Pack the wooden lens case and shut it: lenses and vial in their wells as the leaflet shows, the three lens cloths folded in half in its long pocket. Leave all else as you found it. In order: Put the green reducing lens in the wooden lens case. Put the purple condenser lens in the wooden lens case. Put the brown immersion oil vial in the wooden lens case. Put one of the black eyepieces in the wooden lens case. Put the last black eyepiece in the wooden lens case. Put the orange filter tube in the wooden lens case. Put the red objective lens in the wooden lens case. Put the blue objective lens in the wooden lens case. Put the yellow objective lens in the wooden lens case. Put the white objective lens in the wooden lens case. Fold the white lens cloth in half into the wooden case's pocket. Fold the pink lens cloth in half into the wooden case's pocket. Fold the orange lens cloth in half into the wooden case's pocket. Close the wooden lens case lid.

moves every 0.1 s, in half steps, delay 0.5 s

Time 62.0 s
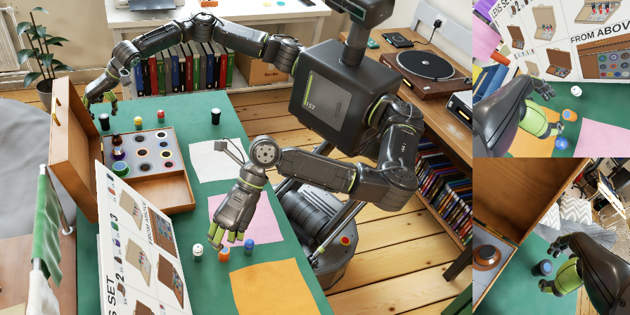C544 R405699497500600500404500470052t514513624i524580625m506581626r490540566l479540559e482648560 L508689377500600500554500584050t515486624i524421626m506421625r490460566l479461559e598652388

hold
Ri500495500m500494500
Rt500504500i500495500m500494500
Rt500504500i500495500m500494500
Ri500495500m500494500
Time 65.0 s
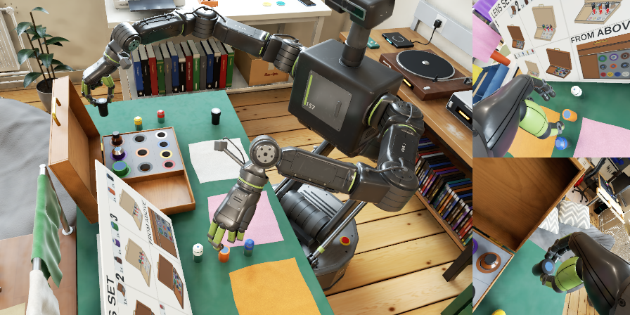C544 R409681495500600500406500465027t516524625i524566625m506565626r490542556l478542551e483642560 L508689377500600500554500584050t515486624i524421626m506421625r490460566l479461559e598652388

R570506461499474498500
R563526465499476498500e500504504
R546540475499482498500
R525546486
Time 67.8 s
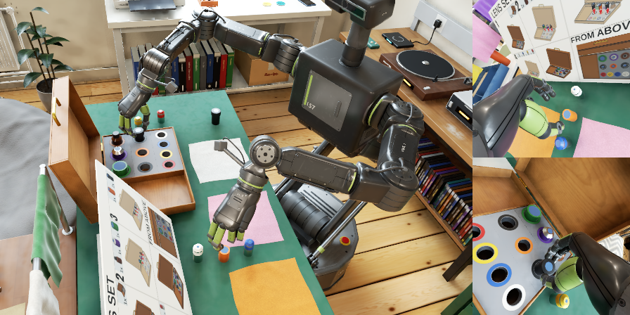C544 R437699480502600501426502433027t515524624i524566625m506565626r490543556l478542551e484648566 L508689377500600500554500584050t515486624i524421626m506421625r490460566l479461559e598652388

Rt500491500i500511500m500512500r500498503l500499504
Rt500495500i500509500m500510500r500498506l500499503
Ri500505500r500499504l501498506
Rr500500502l500499503
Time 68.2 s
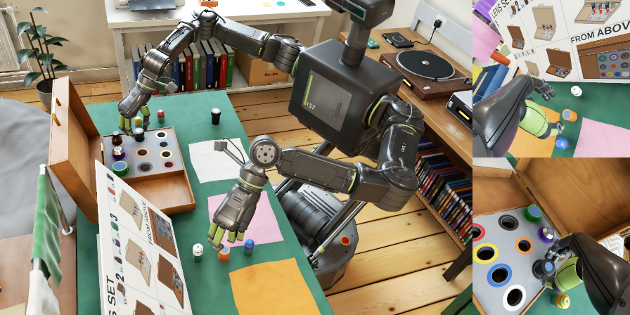C544 R437699480502600501426502433030t515522625i524567626m506567626r490543556l478542551e483648566 L508689377500600500554500584050t515486624i524421626m506421625r490460566l479461559e598652388

Rt500501500r500500502l500500503
Rl500500502
Rr500500502
Rr500500502
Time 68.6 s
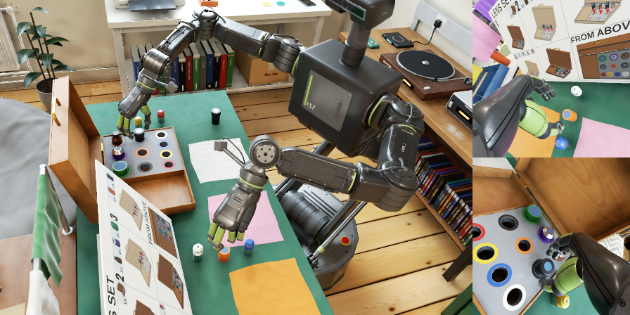C544 R437699480502600501426502433047t515515625i524577626m506578626r490541561l478540555e484648566 L508689377500600500554500584050t515486624i524421626m506421625r490460566l479461559e598652388

Rm500499500r500500502l501500501
Rr500500502
R502496499t500497500i500503500m500502500
R502484499r500499501l500500501
R503468501r500499501
R504448500e504478498
R509436504501498502500
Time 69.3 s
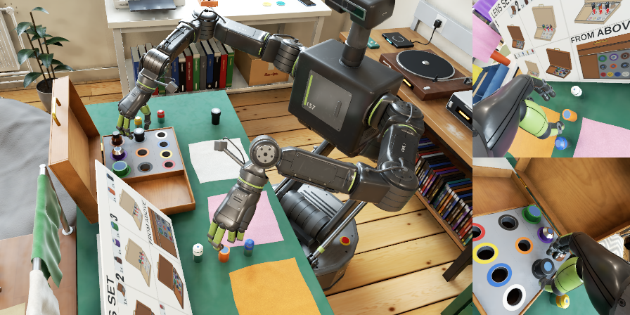C544 R437699480502600501426502433046t515516625i524577626m506577626r490541565l479539559e484648566 L508689377500600500554500584050t515486624i524421626m506421625r490460566l479461559e598652388

R528440514501488502500
R549454526500480500500
R562472534498476501500
R569488537498474501500
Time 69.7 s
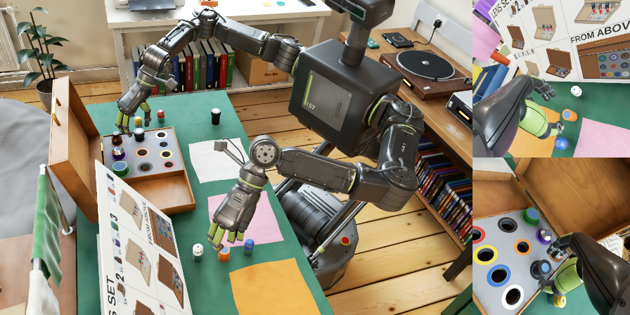C544 R437693480502600501426502433051t515514625i524580626m506580626r490540566l479539560e484646566 L508689377500600500554500584050t515486624i524421626m506421625r490460566l479461559e598652388

R571496538500474500500
R571496538500474500500
R571496538500474500500
R571496538500476500500
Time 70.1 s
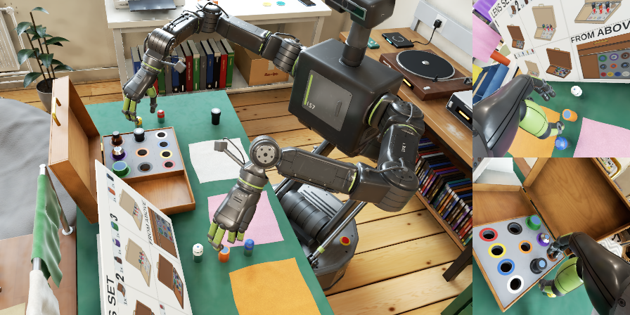C544 R446684485501600501435501424052t515514625i524580626m506580626r490540566l479539560e487645574 L508689377500600500554500584050t515486624i524421626m506421625r490460566l479461559e598652388

R571496538499476498500
R571496538499474498500
R571494538500474500500
R571496538502476499500
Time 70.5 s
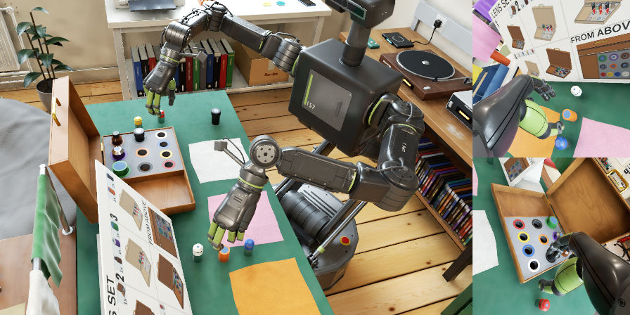C544 R460684493500600501451501413052t515514625i524580626m506580626r490540566l479539560e492650586 L508689377500600500554500584050t515486624i524421626m506421625r490460566l479461559e598652388

R571496538500476500500
R571496538500476500500
R571496538500480500500
R568500536501488497500e533530527
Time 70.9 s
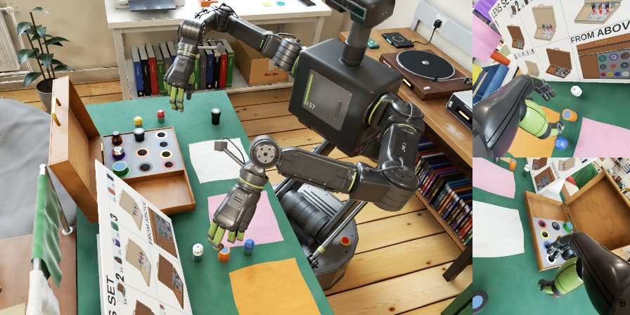C544 R475683502500600500468500405052t515514625i524580626m506580626r490540566l479539560e498656595 L508689377500600500554500584050t515486624i524421626m506421625r490460566l479461559e598652389

R552512528501494497500e529532523
R536522519e525528516
R518524508
R508520502
